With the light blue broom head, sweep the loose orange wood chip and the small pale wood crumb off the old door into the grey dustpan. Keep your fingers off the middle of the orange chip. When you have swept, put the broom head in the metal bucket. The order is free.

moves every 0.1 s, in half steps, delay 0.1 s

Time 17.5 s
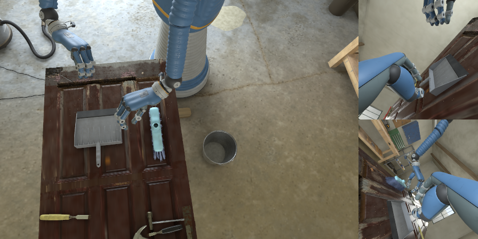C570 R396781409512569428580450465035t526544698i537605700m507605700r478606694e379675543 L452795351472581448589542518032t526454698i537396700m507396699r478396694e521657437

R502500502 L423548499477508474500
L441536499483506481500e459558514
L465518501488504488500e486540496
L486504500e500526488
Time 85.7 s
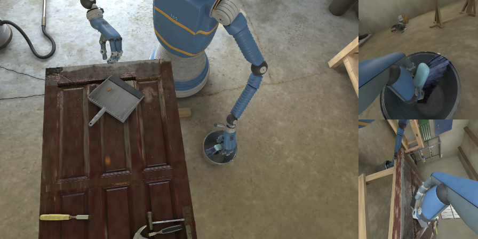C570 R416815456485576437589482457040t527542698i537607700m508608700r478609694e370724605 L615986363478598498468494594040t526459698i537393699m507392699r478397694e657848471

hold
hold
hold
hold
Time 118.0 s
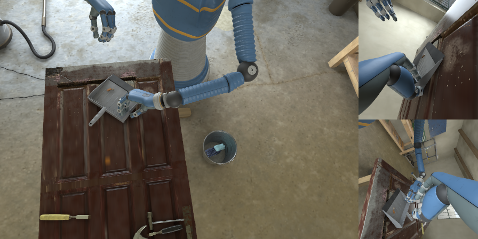C570 R416765456485576437589482457040t527542698i537607700m508608700r478609694e371673605 L450825374449578464578525442020t527447698i537402700m507401700r478402694e607770416

Lt500495500i500507500m500506500r500506500
Lt500495500i500507500m500506500r500506500
Lt499495500i500507500m500506500r500506499
Lt499495499i500506499m500501499r500505499
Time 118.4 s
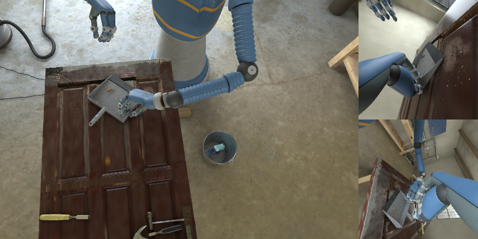C570 R416765456485576437589482457040t527542698i537607700m508608700r478609694e371673605 L450825374449578464578525442007t527442698i537409700m507408700r478409694e607770416

L502492502500502502500t500499499i500502499m500502499r500505500
L502484502503504507500t501488496i500507497m500505498r500504500
L504472501506508513500t503475491i499514495m501508497
L504462499509512520500t504465486i499519492m501511495
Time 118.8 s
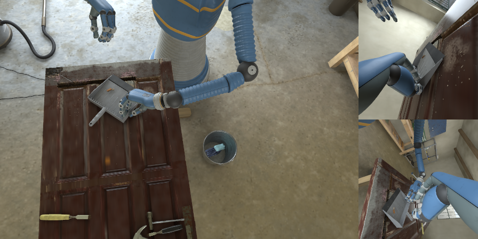C570 R415765456485576437589482458040t527542698i537607700m508608700r478609694e371673605 L450824374447577465577526442000t527439698i537414700m507411700r478417694e607771417

L501460492509508522500i499519492e491522509
L493464479509494520500m500512494r500501500e492510503
L483476465506478515500i499519492r500505498
L476490456503466508500m501514494
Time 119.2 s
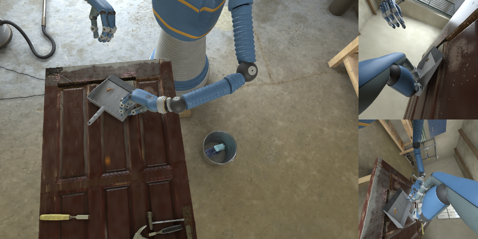C570 R416765456485576437589482458040t527542698i537607700m508608700r478609694e370673605 L449818373437572471571538440000t526437697i537415700m507410700r478417694e608774418

L473500453501462504500
L473502453500458502500e482478487
L476498458499462504500
L480496471499470504500
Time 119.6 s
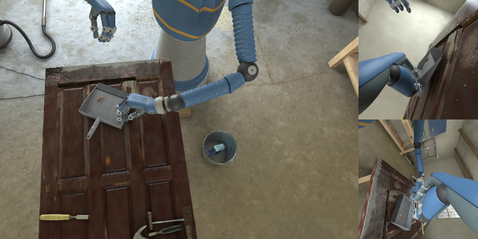C570 R415765456485576437589482457040t527542698i537607700m508608700r478609694e371673605 L445819363444572459581540458000t526437697i538415700m507410701r478421692e607770416

L485492480499478504500e480478487
L488494488499484504500
L487494490499484504500e477528507
L483496489499482504500e471554518
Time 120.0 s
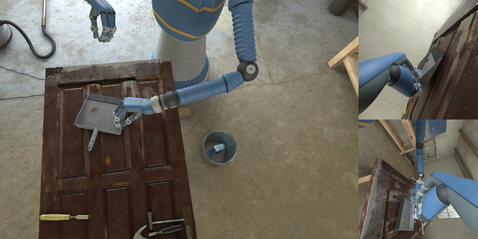C570 R416765456485576437589482457040t527542698i537607700m508608700r478609694e371673605 L442819356451571450587541472000t526437697i538415700m507410701r478422692e604765414

L479496481497476504500e459582532
L479498475497474504500e452592539
L485498476497476504500e454582538
L493496481497482504500e465558529
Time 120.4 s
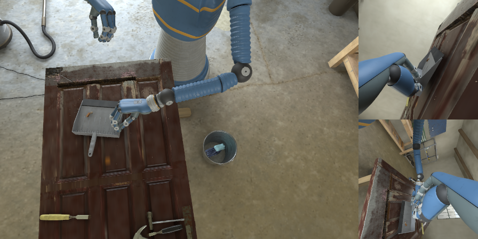C570 R415765456485576437589482457040t527542698i537607700m508608700r478609694e371673605 L439819353457571444590541483000t526437697i538415700m507410701r478422692e599776418

Lt505468487m500514493r500501500e477534517
hold
hold
L501496504499500504500t506468487r500499501
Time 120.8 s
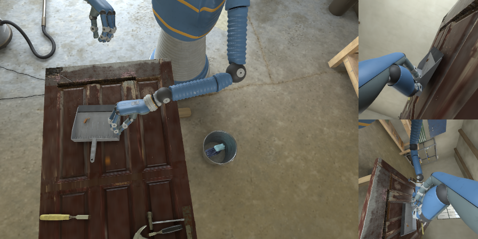C570 R416765456485576437589482458040t527542698i537607700m508608700r478609694e371673605 L438819349461571441591541490000t526437697i538415700m506410701r478423692e596783422

hold
hold
L500498502500498500500
L500502502501496494500
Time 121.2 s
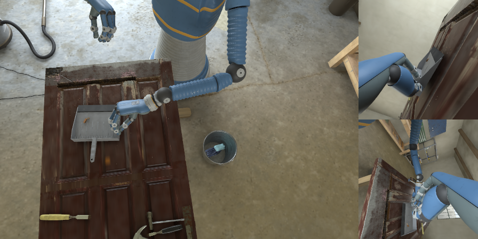C570 R415765456485576437589482457040t527542698i537607700m508608700r478609694e371673605 L438820350461570441590542490000t526437697i538415700m506410701r478422693e596784422

L498508502502494486500m502515492
L496510501503492482500
L493512505505490481500e451480487
L495514505505490481500e454470481
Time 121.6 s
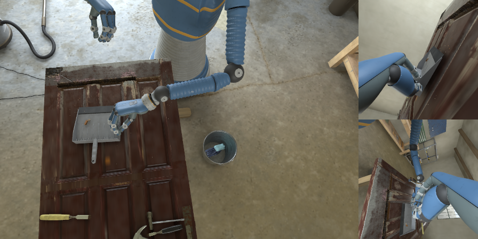C570 R415765456485576437589482457040t527542698i537607700m508608700r478609694e371673605 L438821349467573440593536492000t527437697i538415700m507410701r478422693e592784421

L498508502502492484500
L500506502502496488500
L502504502501498494500
hold
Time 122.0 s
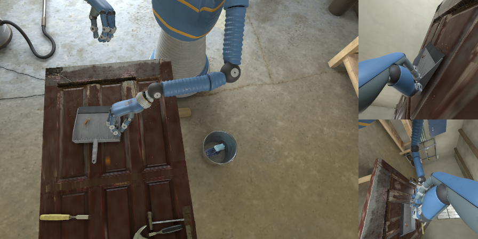C570 R415765456485576437589482457040t527542698i537607700m508608700r478609694e371673605 L438825349480578440597524499000t527437697i538415700m508412699r478423692e587779419

hold
hold
hold
hold
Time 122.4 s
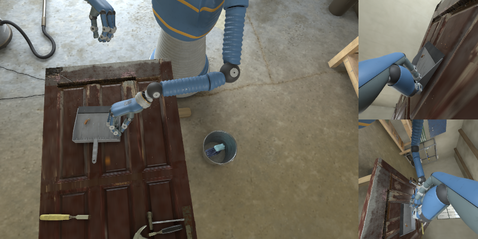C570 R415765456485576437589482458040t527542698i537607700m508608700r478609694e371673605 L438825349481578440597523499000t527437697i538415700m508412699r478423692e586779419

hold
hold
L502498502502500498500
hold
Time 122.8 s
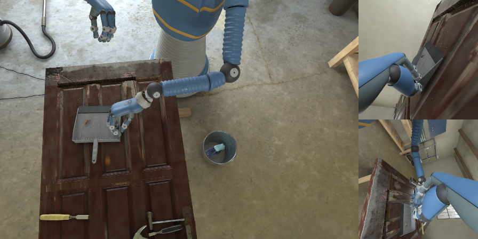C570 R415765456485576437589482458040t527542698i537607700m508608700r478609694e371673605 L438825349481578440597523499000t527437697i538415700m508412699r478423692e586779419

Li498520492m500512494
L502498502500500500500
hold
hold
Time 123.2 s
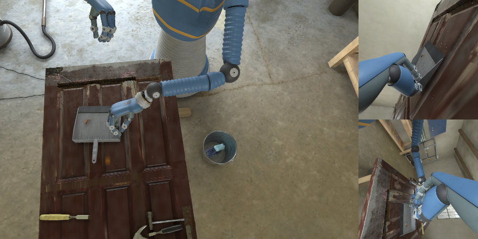C570 R415765456485576437589482457040t527542698i537607700m508608700r478609694e371673605 L438825349482579441597522500000t527437697i538415700m507412699r478424692e586779418

Lt503480493i498512495m501507497r500499500
Lt500497499i500502499m500501499r500499500
Lt500501500i500499500m500499500
Lt500502500i501498500m500498500r500497500
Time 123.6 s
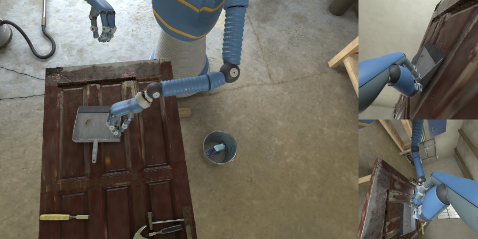C570 R415765456485576437589482458040t527542698i537607700m508608700r478609694e371673605 L438825349482579441597522500000t527437698i538415700m507412699r479423692e586779419

Lt500503500i500497500m500497500r500496500
Lt500506500i500492500m500494500r499489502
Lt500507500i499490500m500493500r500489501
Lt500505500i499493500m500496500r500486501
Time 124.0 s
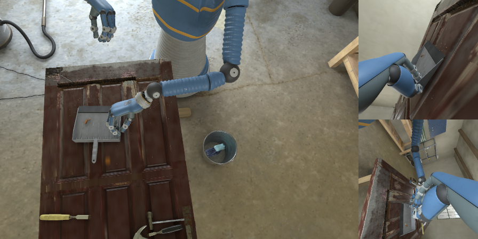C570 R415765456485576437589482458040t527542698i537607700m508608700r478609694e371673605 L438825349482579441597522500006t527441698i539411700m507408699r478418692e586779418

Lr500490501
Li499500500
L502490502t500506500i499494500m500494500r500491501
L502472502t499512500i500489500m500488500r500487500
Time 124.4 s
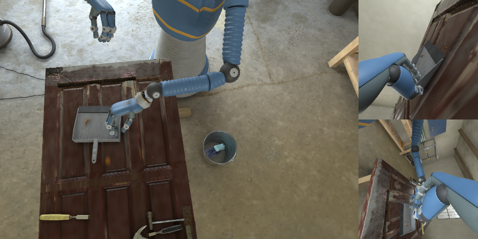C570 R415765456485576437589482458040t527542698i537607700m508608700r478609694e371673605 L438825349482579441597522500016t527446698i538404700m507404700r478405693e586779418

L502450502
L503430505i500494500m500494500e492476487
L509418509e498472486
L519412523e513462482
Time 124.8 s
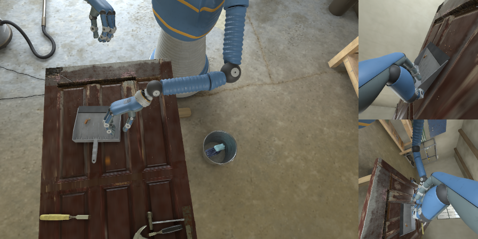C570 R415765456485576437589482458040t527542698i537607700m508608700r478609694e371673605 L438819349481578441597523499039t526457698i537393700m507392700r478392694e586776417

L533408537e530444476
L547406551
L554412559
L554420561
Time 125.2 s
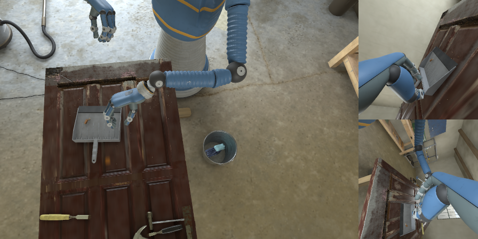C570 R415765456485576437589482458040t527542698i537607700m508608700r478609694e370673605 L443803355481578440597523499040t526458698i537392700m507392699r478391694e593768414

L549430554
L536444542e521480495
L524462528
L512482514
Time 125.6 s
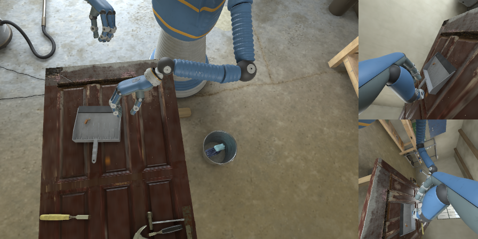C570 R416765456485576437589482458040t527542698i537607700m508608700r478609694e370673605 L451790365481578440597524499040t526458698i537392700m507392699r478391694e602762412

L505492505
hold
hold
hold
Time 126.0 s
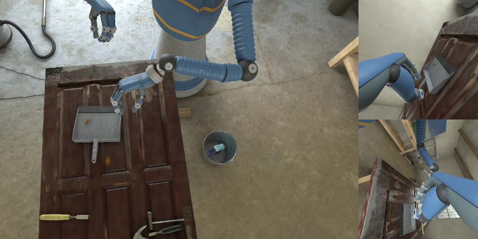C570 R415765456485576437589482458040t527542698i537607700m508608700r478609694e370673605 L453788366481578441597523499040t526458698i537392700m507392699r478391694e603762412

hold
hold
L502496502
hold
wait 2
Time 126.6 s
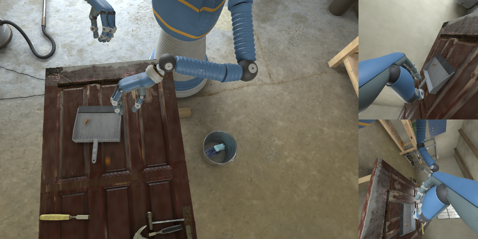C570 R415765456485576437589482457040t527542698i537607700m508608700r478609694e370673605 L453788366482579441597522500040t526458698i537392700m507392699r478391694e603761412

hold
hold
hold
hold
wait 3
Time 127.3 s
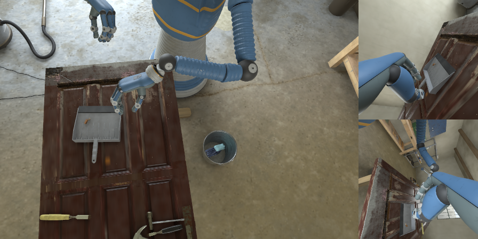C570 R415765456485576437589482457040t527542698i537607700m508608700r478609694e370673605 L453788366482579441597522500040t526458698i537392700m507392699r478391694e603761412

hold
hold
hold
hold
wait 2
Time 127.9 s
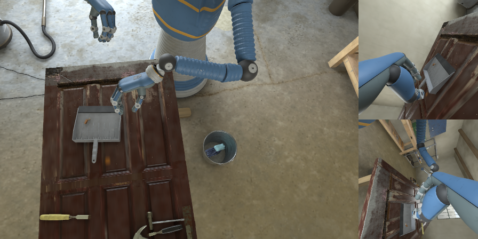C570 R415765456485576437589482457040t527542698i537607700m508608700r478609694e370673605 L453788366482579441597522500040t526458698i537392700m507392699r478391694e603761412

hold
hold
hold
hold
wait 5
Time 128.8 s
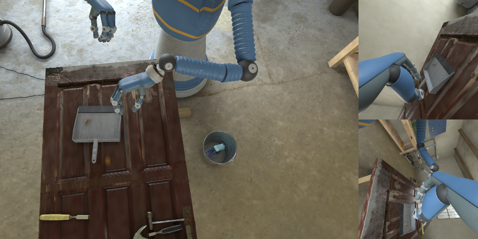C570 R415765456485576437589482457040t527542698i537607700m508608700r478609694e370673605 L453788366482579441597522500040t526458698i537392700m507392699r478391694e603761412

hold
hold
hold
hold
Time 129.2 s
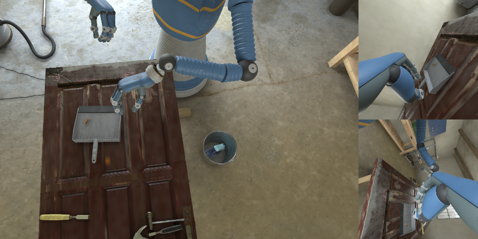C570 R415765456485576437589482457040t527542698i537607700m508608700r478609694e370673605 L453788366482579441597522500040t526458698i537392700m507392699r478391694e603761412

done
